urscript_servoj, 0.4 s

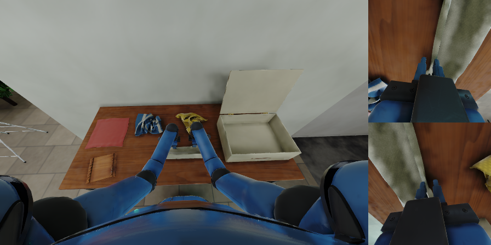R joints -15 17 73 0 -91 -75, 524 -97 27, -1 0 -100, 100 0 -1, 20. L joints -20 19 71 0 -90 -69, 519 52 27, 0 0 -100, -100 0 0, 20. Torso joints 756. Base. Camera 105 -3 874, 60 -2 -80, -4 -100 0
servoj([-0.2587, 0.2996, 1.2800, 0.0052, -1.5845, -1.3115]) # right
rq_move(201) # right
servoj([-0.3561, 0.3244, 1.2449, 0.0028, -1.5704, -1.2121]) # left
rq_move(200) # left
set_torso([0.756])
set_base([0.000, 0.000, 0.0000])

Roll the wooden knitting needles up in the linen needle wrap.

servoj([-0.2588, 0.3022, 1.2384, 0.0048, -1.5429, -1.3119]) # right
servoj([-0.3560, 0.3279, 1.2025, 0.0024, -1.5285, -1.2125]) # left
set_base([0.000, 0.000, 0.0002])
